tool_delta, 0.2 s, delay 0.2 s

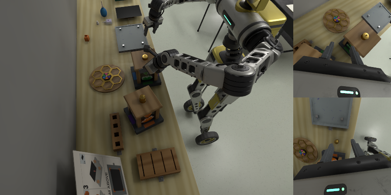R 14 794 998, -19 97 13, 86 10 51, 54. L -13 724 643, -51 76 41, 65 2 76, 50. Base. Camera 972, -1 84 54, 100 1 0

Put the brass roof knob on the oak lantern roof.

R468459570489484527500 L465446467524502473500
